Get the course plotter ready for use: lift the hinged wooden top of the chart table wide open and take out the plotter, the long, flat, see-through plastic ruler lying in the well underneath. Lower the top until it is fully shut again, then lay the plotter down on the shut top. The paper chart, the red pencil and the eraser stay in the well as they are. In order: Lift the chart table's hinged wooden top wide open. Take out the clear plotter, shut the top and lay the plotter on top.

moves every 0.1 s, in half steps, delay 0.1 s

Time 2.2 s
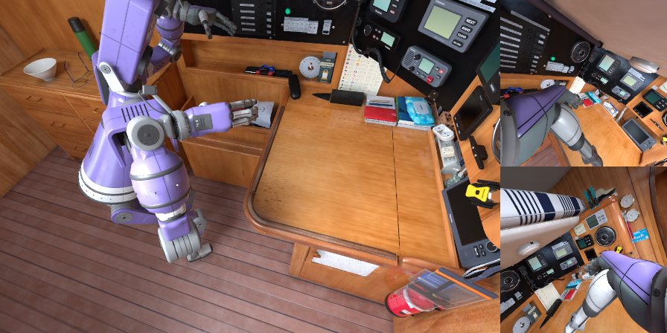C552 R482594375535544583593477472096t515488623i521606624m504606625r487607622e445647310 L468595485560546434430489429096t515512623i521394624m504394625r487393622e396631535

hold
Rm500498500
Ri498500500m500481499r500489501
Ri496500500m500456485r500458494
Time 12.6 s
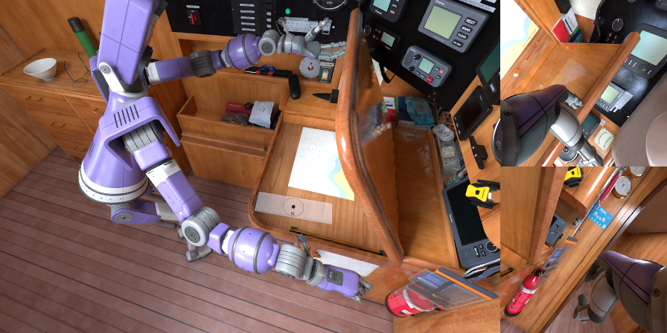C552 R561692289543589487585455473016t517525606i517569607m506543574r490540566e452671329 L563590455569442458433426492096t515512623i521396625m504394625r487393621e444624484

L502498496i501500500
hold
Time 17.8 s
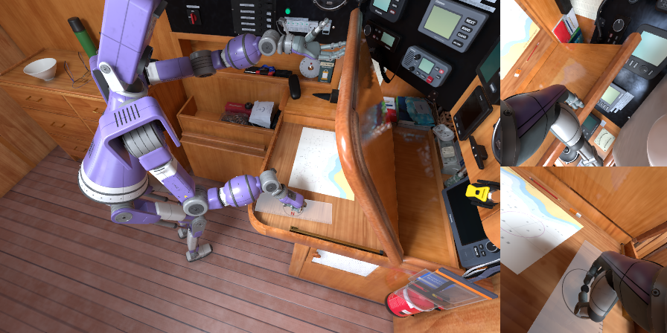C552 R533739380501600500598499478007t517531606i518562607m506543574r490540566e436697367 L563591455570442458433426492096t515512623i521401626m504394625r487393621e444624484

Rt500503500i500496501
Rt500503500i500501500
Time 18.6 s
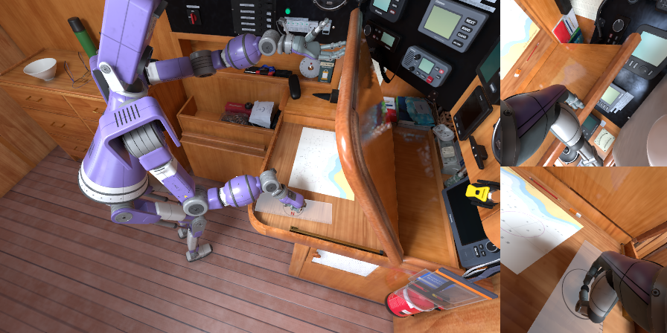C552 R533739380501600500598499478004t517533606i518560607m507544571r490540563e436697367 L563591456570442458433426492096t515512623i521403627m504394625r487393621e444624484

Ri501492497m500500497r500500497 Li501505501
Rt501507497m500500497 Li501504500
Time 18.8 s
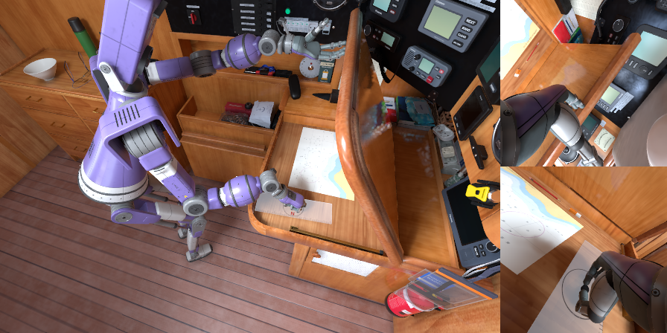C552 R533739380501600500598499478004t517533606i518560607m507544569r490540561e436697367 L563591456570442458433426492096t515512623i521403627m504394625r487393621e444624484

Rm500500497r500501497
Li501504501
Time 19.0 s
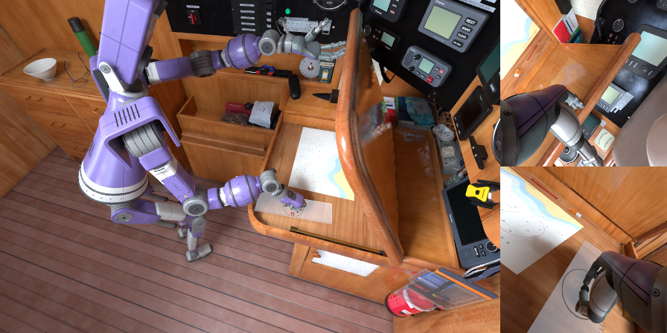C552 R533739380501600500598499478004t517533606i518560607m507544567r490540559e436697367 L563591455570442458433426492096t515512623i521402626m504394625r487393621e444624484

Rm500500497r500501498
hold
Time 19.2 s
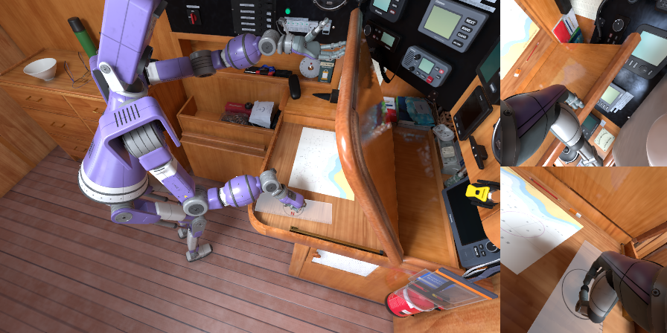C552 R533739380501600500598499478004t517533606i518560607m507544566r490541558e436697367 L563590455570442458433426492096t515512623i521402626m504394625r487393621e444624484

R500506498m500501498r500501498
R502502498
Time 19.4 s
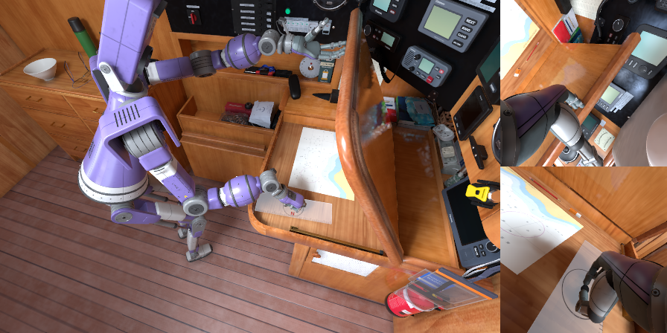C552 R533739380501600500598499478004t517533606i518560607m507544564r490542557e436697367 L563590455570442458433426492096t515512623i521401626m504394625r487393621e444624484

R506496498
R512490496 Li500504500
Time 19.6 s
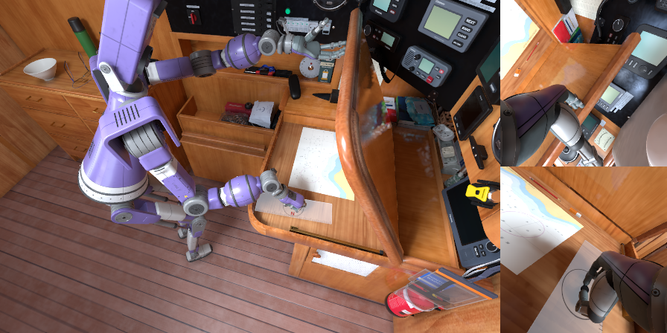C552 R533739380500600500598500478004t517533606i518560607m507545563r490542556e436696367 L563590455570442458433426492096t515512623i521402626m504394625r487393621e444624484

R518482494 Li500503500
R522472492
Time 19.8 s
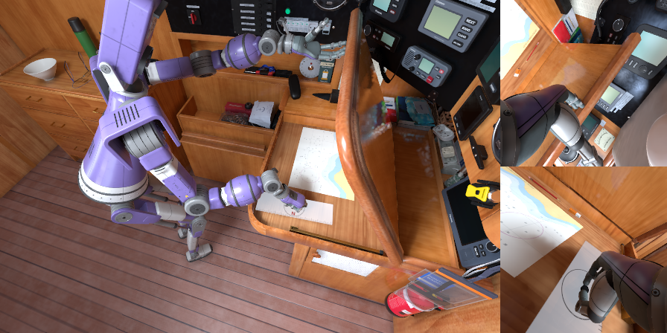C552 R534738380500600500598500478004t518533606i518560608m507545563r490542556e437696367 L563590455570442458433426492096t515512623i521402626m504394625r487393621e444624484

R526460492 Li500506502
R530452489
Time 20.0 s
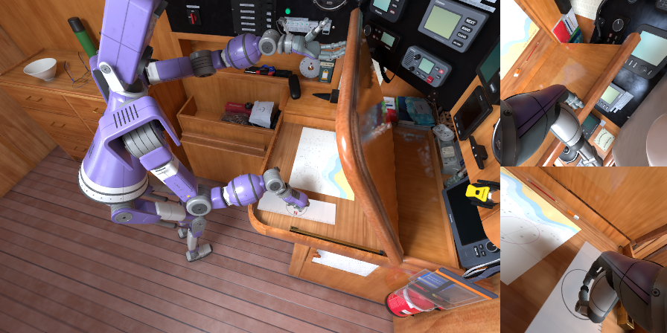C552 R537735379500600500598500478004t518533606i518560608m507545563r490542556e439695367 L563590455569442458433426492096t515512623i521401626m504394625r487393621e444624484

R534444485 Li501507502
R538436477 Li501504500
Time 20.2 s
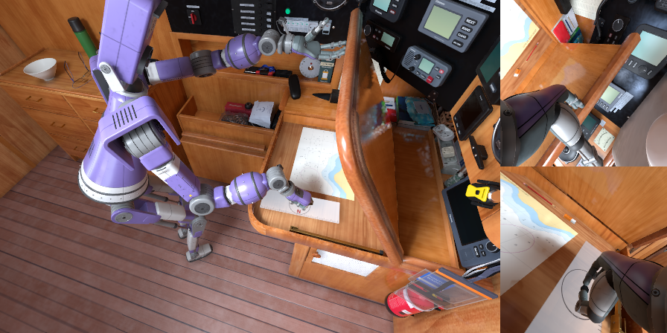C552 R540730378500600500598500478004t518533606i518560608m507545563r490542556e442694367 L563590455569442458433426492096t515512623i520402626m504394625r487393621e444624484

R539428467 Li501503500
R535432447 Li501502500
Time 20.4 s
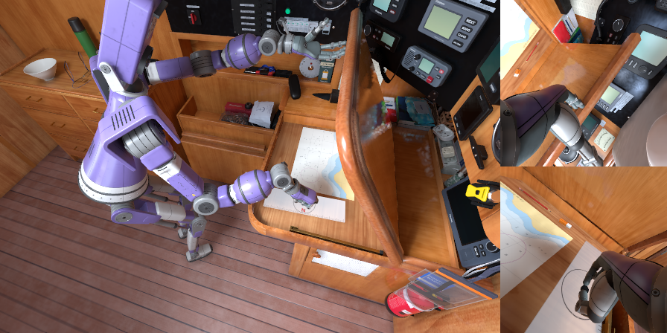C552 R544723376500600500598500478004t518533606i518560608m507545563r490542556e447692366 L563590455570442458433426492096t515512623i521402626m504394625r487393621e444624484

R531438427
R514456412
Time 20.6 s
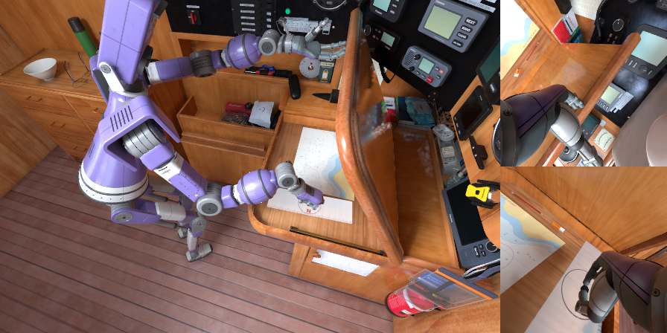C552 R547716370500600500598500478004t518533606i518560608m507545563r490542556e451689363 L563590455569442458433426492096t515512623i521401626m504394625r487393621e444624484

R500474402
R488486396 Li501504501
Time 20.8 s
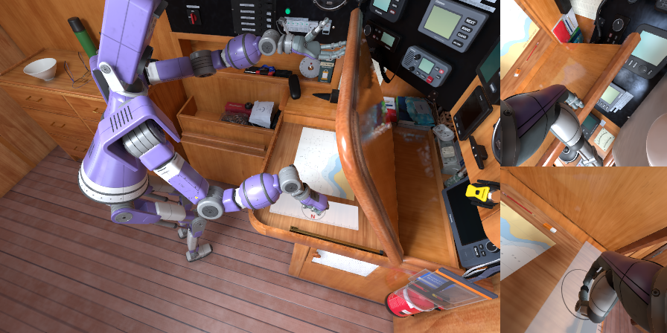C552 R548711360500600500598500478004t518533606i518560608m507545563r490542556e454687359 L563590455569442458433426492096t515512623i521401626m504394625r487393621e444624484

R482490396
R478494398 Li500505501
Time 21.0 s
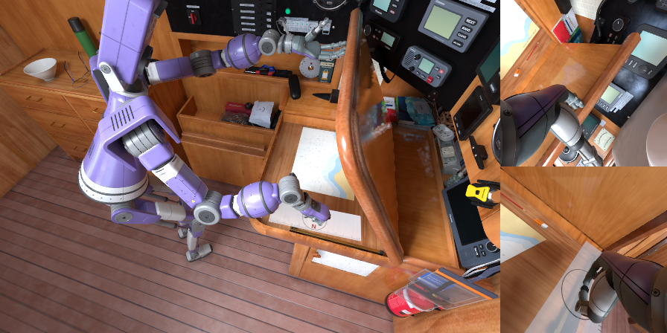C552 R547710349500600500598500479004t518533606i518560608m507545563r490542556e453686353 L563590455569442458433426492096t515512623i521401626m504394625r487393621e444624484

R476496398
R474496396 Li500506501
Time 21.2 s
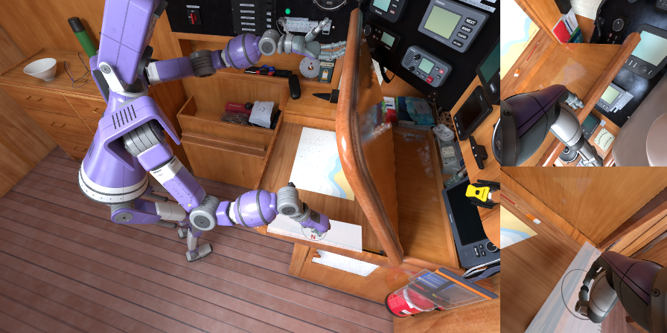C552 R544710339500600500598500479004t518533606i518560608m507545563r490542556e450685348 L563590455569442458433426492096t515512623i521401626m504394625r487393621e444624484

R472496400
R472498400
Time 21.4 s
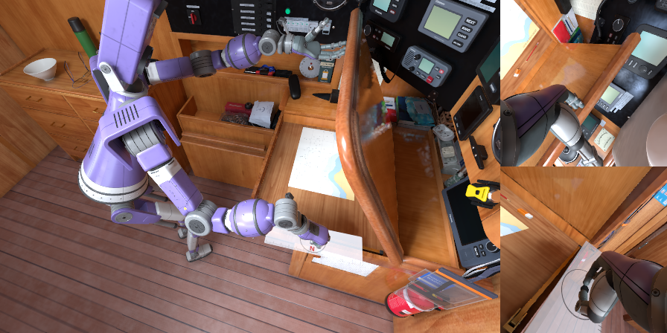C552 R542709329500600500598500479004t518533606i518560608m507545563r490542556e448683342 L563590455570442458433426492096t515512623i521402626m504394625r487393621e444624484

R472500406 Li501506501
R477498420 Li501507502
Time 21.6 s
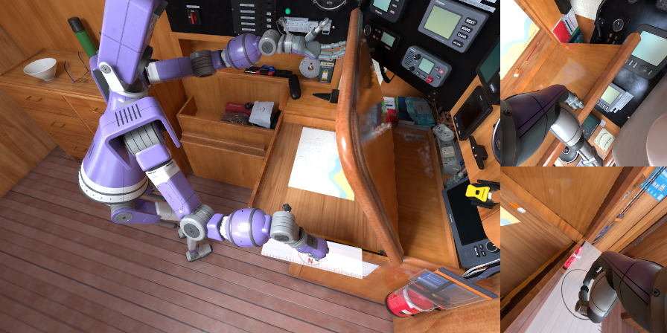C552 R539709318500600500598500479004t518533606i518560608m507545563r490542556e446682338 L563590455570442458433426492096t515512623i521402626m504394625r487393621e444624484

R481498438
R487500450
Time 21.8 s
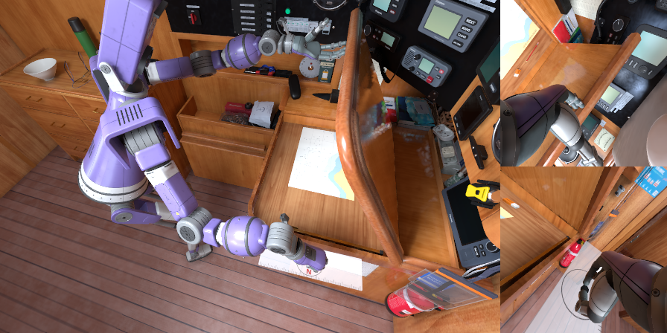C552 R536709311500600500598500479004t518533606i518560608m507545563r490542556e444680334 L563590455570442458433426492096t515512623i521402626m504394625r487393621e444624484

R489500458
R491500472 Li500506501
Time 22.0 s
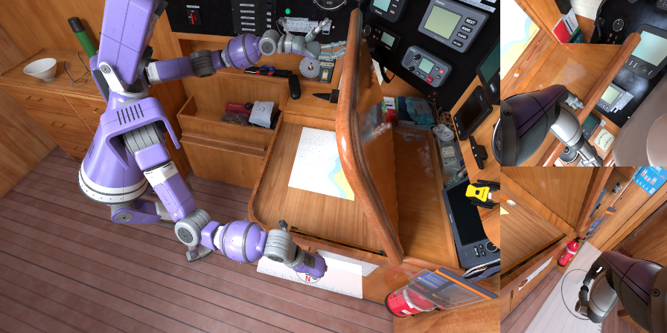C552 R535709306500600500598500479004t518533606i518560608m507545563r490542556e443679332 L563591455570442458433426492096t515512623i521402627m504394625r487393621e444624484

Li500505501
Li500504501
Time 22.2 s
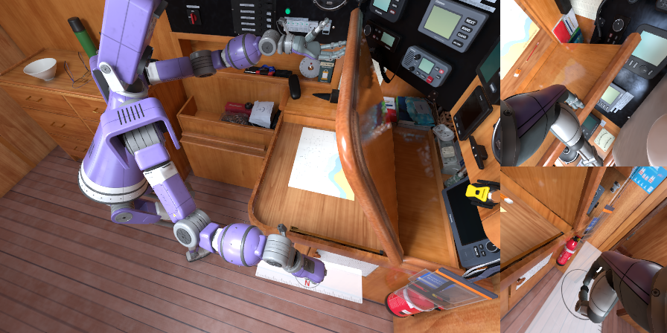C552 R534709304500600500598500479004t518533606i518560608m507545563r490542556e443678331 L563591455570442458433426492096t515512623i521402626m504394625r487393621e444624484

hold
Li500503500
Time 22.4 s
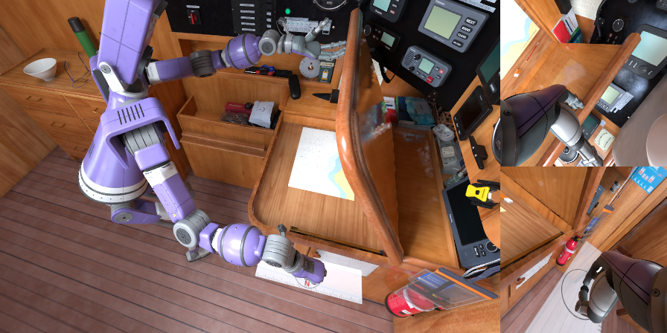C552 R534709304500600500598500478004t518533606i518560608m507545563r490542556e443678331 L563590455570442458433426492096t515512623i521402627m504394625r487393621e444624484

L490502496500502498500
L476510500500502500500i501502500e487520536
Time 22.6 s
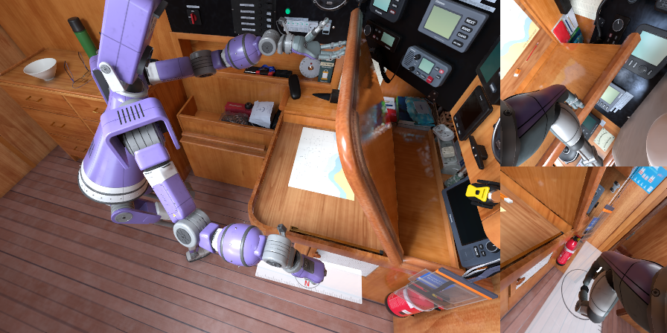C552 R534709304500600500598500478004t518533606i518560608m507545563r490542556e443678331 L563590455570442458433426492096t515512623i521401626m504394625r487393621e444624484

L454528507500502502500e477550552
L436546513502502504500i500504501e467586553
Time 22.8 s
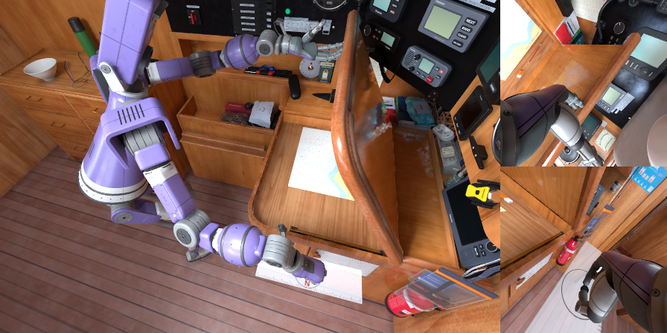C552 R534709304500600500598500478004t518533606i518560608m507545563r490542556e443679331 L559592456571443458434425492096t515512623i521400626m504394625r487393621e443626488

L428560517502502504500i500505501e461610539
L426566517502504504500i500506501e456616521
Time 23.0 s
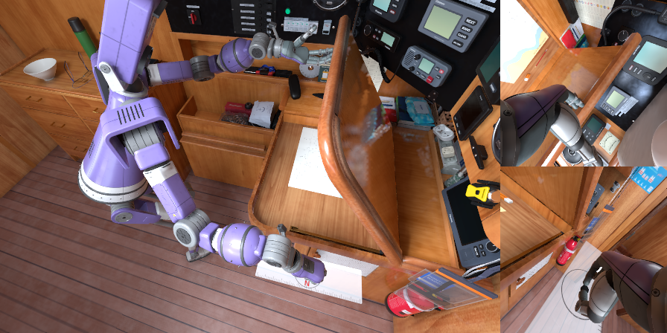C552 R534709304500600500598500478004t518533606i518560608m507545563r490542556e443678331 L552598458573446458437423491096t515512623i521400626m504394625r487393621e439634494

L430566515502504504500i500505501e452602515
L434568515502504504500
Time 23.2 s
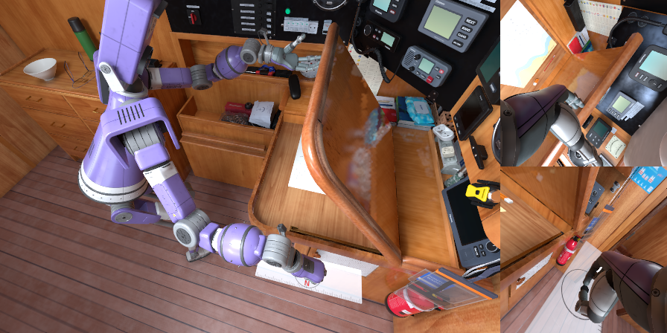C552 R534709304500600500598500478004t518533606i518560608m507545563r490542556e443679331 L544605461574449457440421490096t515512623i521401626m504394625r487393621e435646496

R500502498 L436572515504504502500i500507502
L440574513502504502500i500507502
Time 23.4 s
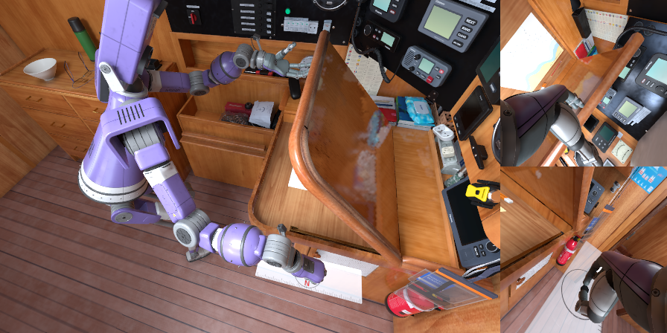C552 R534709304500600500598500478004t518533606i518560608m507545563r490542556e443678331 L537613463576452457443419489096t515512623i521401626m504394625r487393621e430655499

L446576511502504502500e440566513
L448580511502504504500e440576491
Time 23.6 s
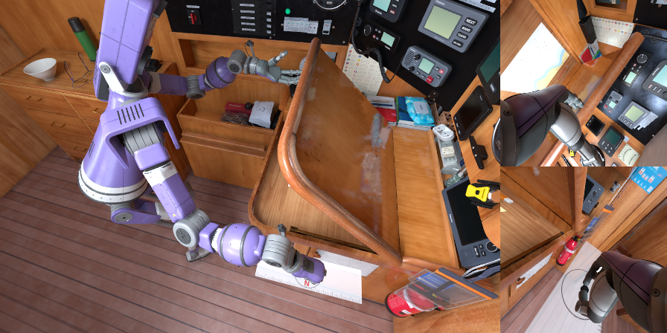C552 R534709304500600500598500478004t518533606i518560608m507545563r490542556e443678331 L530621465577454456445417488096t515512623i520401626m504394625r487393621e423662502

L450580511502504504500e440578477
L454582509502502502500e439574471
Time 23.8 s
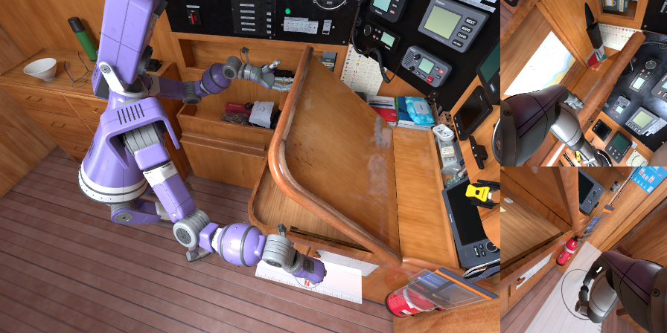C552 R534709304500600500598500478004t518533606i518560608m507545563r490542556e443678331 L525631467579458455448416488096t515512623i520401626m504394625r487393621e417669502

L458582507502502502500i501507501e437568467
L462584507502502502500e437558469
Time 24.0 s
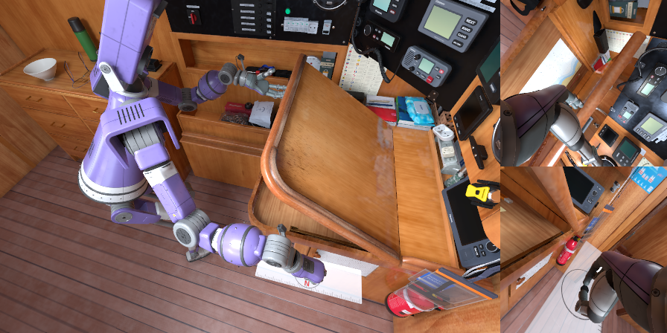C552 R534709304500600500598500478004t518533606i518560608m507545563r490542556e443678331 L519640469580461455451414487096t515512623i520400626m504394625r487393621e410677499

L466584505502504502500e439550467
L468588505502502502500i502511503e439544471
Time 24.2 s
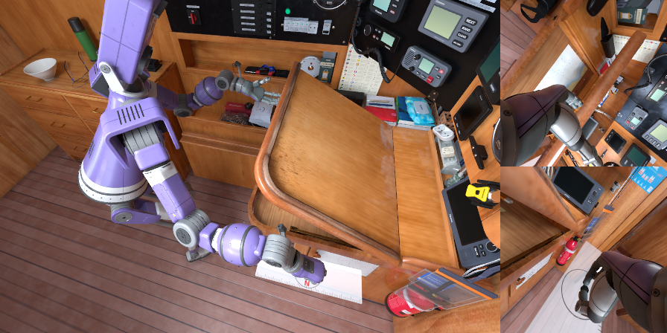C552 R534709304500600500598500478004t518533606i518560608m507545563r490542556e443678331 L515650470581464454454413486096t515512623i519397624m504394625r487393621e404683496

L472588505502502502500i503514504e442534481
L476588504502502502500i503515504e444524493
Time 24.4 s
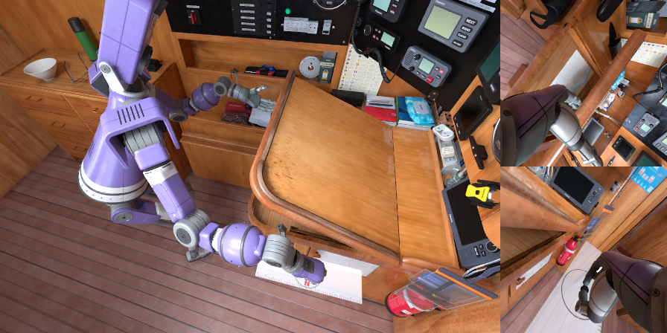C552 R534709304500600500598500478004t518533606i518560608m507545563r490542556e443678331 L511660471583468454457411485096t515512623i519393623m504394625r487393621e397688493

L480588504502502500500i504517505e448516499
L484590502502502500500e454512501
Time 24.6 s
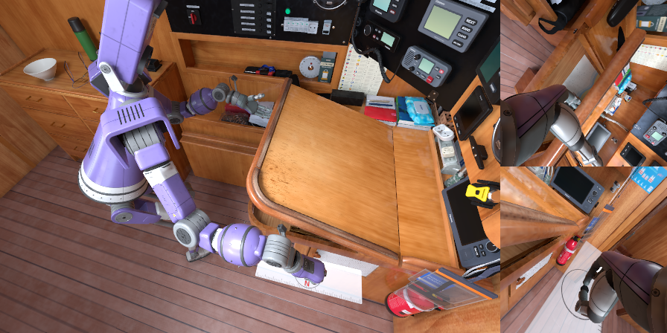C552 R534709304500600500598500478004t518533606i518560608m507545563r490542556e443678331 L508671472584471454460410485096t515512623i518391623m504393625r487393621e391691493

L486590502504502500500
L490590502504502500500i505519505m500502501
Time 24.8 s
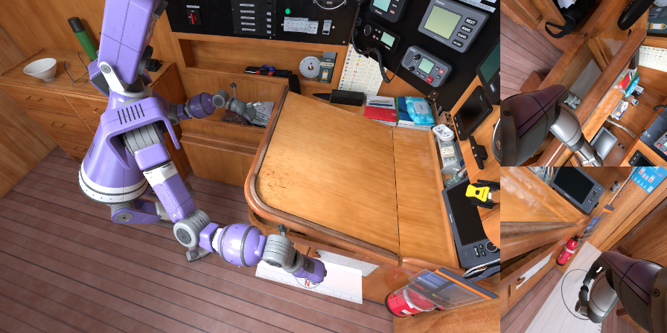C552 R534709304500600500598500478004t518533606i518560608m507545563r490542556e443678331 L506682472584474453463408484096t515512623i519390622m504392625r487393621e386692493

L494586500504500500500m500503501
Rt499507497r500501500 L496584500504500500500i505520506m500504501
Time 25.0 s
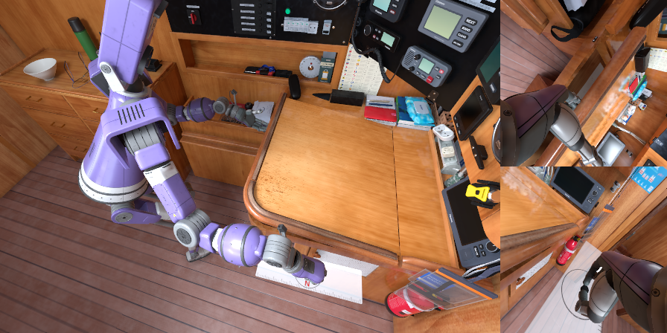C552 R534709304500600500598500478004t518533606i518560608m507545563r490542556e443678331 L505693473585477452465408483096t515512623i519389622m504391625r487393621e382693492

L498574500504500500500i505521506m500505501e494500504
L500564502502500500500i505521506
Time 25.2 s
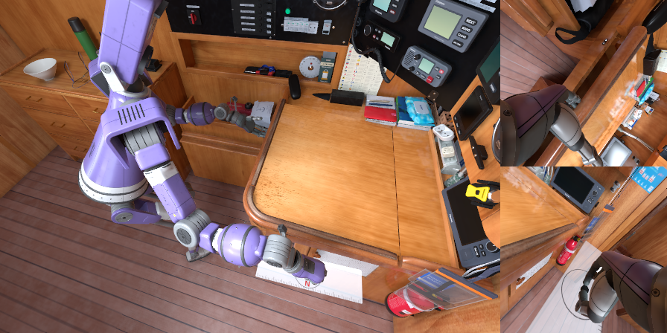C552 R534709304500600500598500478004t517533606i518560608m507545563r490543556e443678331 L504703472585479452467407483096t515512623i520388621m504391625r487393621e381694491

L502550502502500500500i505521506m500506501
L504536502504500500500m500506501
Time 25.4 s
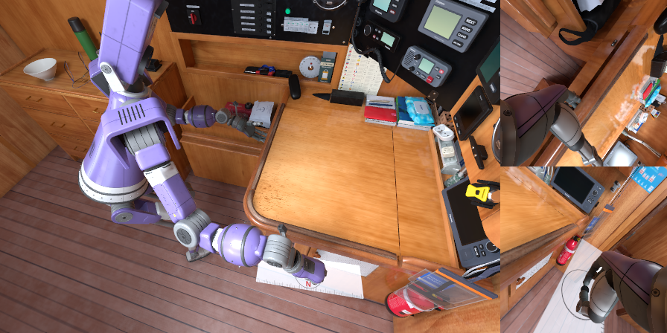C552 R534709304500600500598500478004t516533606i518560608m507545563r490543556e443679331 L504710472585480452468407483096t515512623i521388621m504391625r487393621e381693492

L502532502m500506501
L500536502m500506501
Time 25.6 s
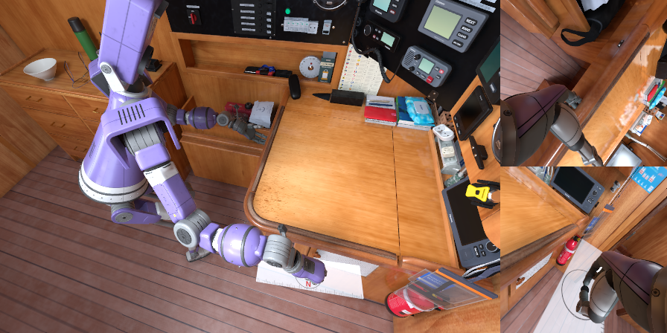C552 R534709304500600500598500478004t516533606i518560608m507545563r490543556e443678331 L505714472585481452469407482096t515512623i521391623m504394625r487393621e381693492

L498536502i504516504m500501500
L498522500i502510502m500497499
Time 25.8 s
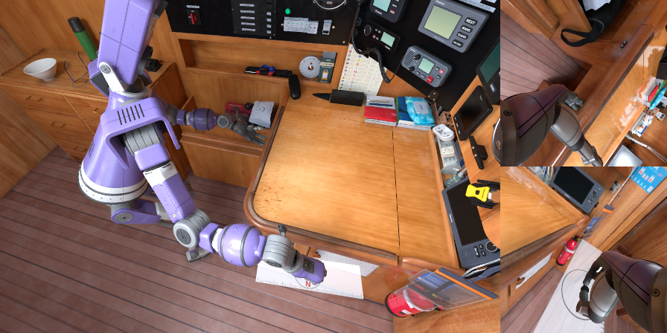C552 R534709303500600500598500478004t516533606i518560608m507545563r490543556e443678331 L505718473585480452468407482096t515512623i524402626m504398626r487393621e382693492

L496510500502500502500i502504501
hold
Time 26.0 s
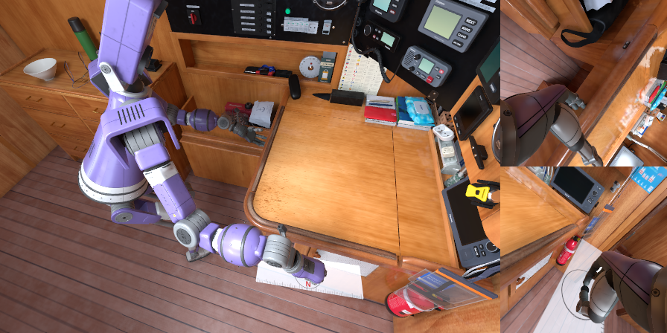C552 R534709303500600500598500478004t516533606i518560608m507545563r490543556e443678331 L505719473585480452468407481096t515512623i525407627m504395625r487393621e382693493

Li500501500m500499500
Li499500500
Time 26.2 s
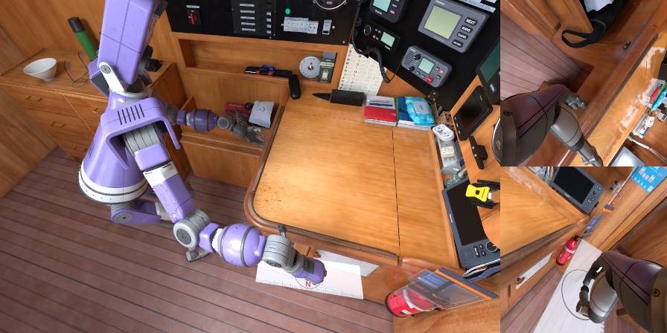C552 R534709303500600500598500478004t516533606i518560608m507545563r490543556e443678331 L505719473585481452468407481096t515512623i526408627m504394625r487393621e382693492

Li498499500
Li495490498
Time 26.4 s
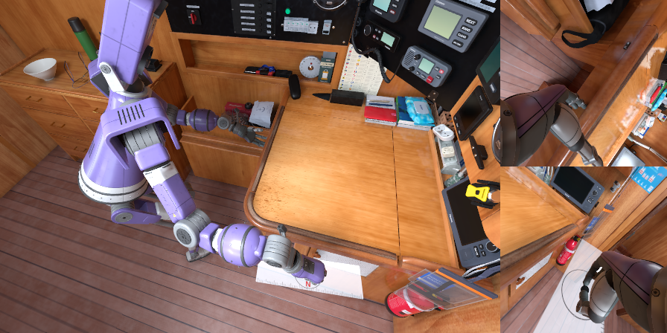C552 R534709303500600500598500478004t516533606i518560608m507545563r490543556e443678331 L505719473585481452468407481096t515512623i526408627m504394625r487393621e382693492

Li496488497
Li497490497
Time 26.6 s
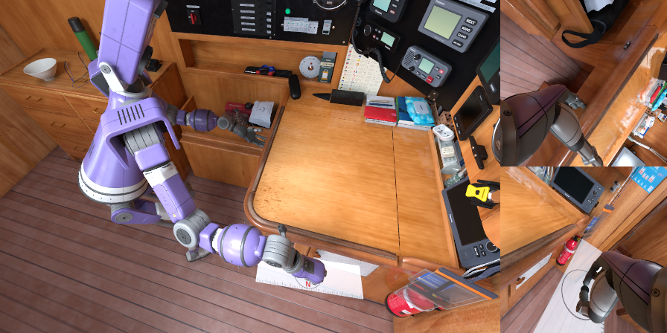C552 R534709303500600500598500478004t516533606i518560608m507545563r490543556e443678331 L504720473585481452469407481096t515512623i523402626m504394625r487393621e382693492

R506498514 L494500500i499495498
R515498542 L484500502
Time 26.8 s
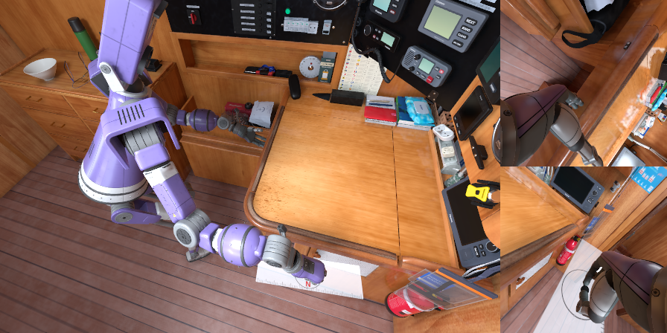C552 R534709304500600500598500478004t516533606i518560608m507545563r490543556e443678331 L504720473585481452469407481096t515512623i521396624m504394625r487393621e382693492

R523496570 L470500507i500499500
R528496592t502507496 L458500505
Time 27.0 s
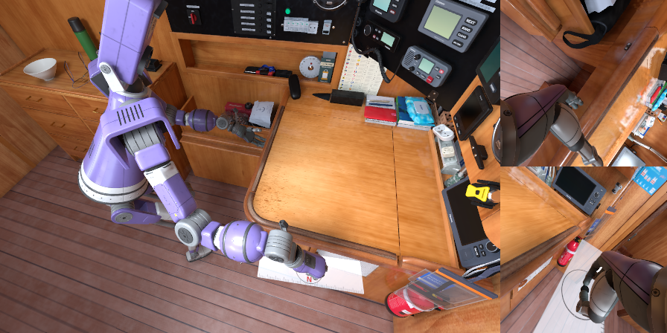C552 R536709309500600500598500478004t516533606i518560608m507545563r490543556e443679332 L502720473586481452469407481096t515512623i521395624m504394625r487393621e381693493

R532496599 L450500499
R534498605 L444500493
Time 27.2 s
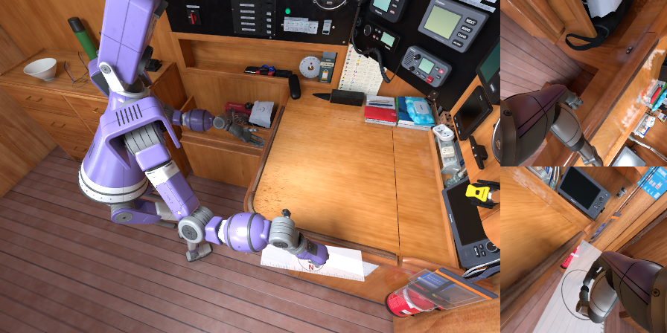C552 R539709319500600500598500478004t517533606i518560608m507545563r490543556e445681335 L498720473586481452469407481096t515512623i521394624m504394625r487393621e376694493

R538498607 L444500489
R536500609 L448500485e448500497
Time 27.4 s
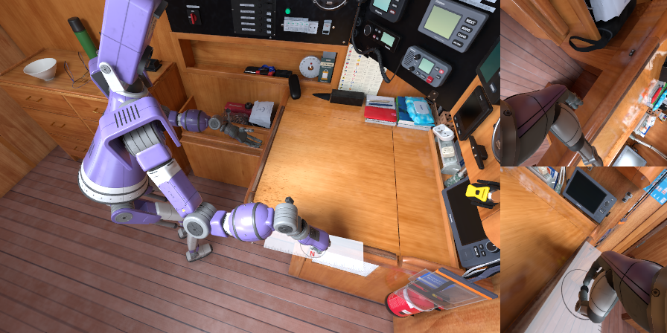C552 R543708329500600500598500478004t518533606i518560608m507545563r490543556e448682340 L492720472586481452469407481096t515512623i521394624m504394625r487393621e371694493

R536502609 L456500485
R536504609 L464500483
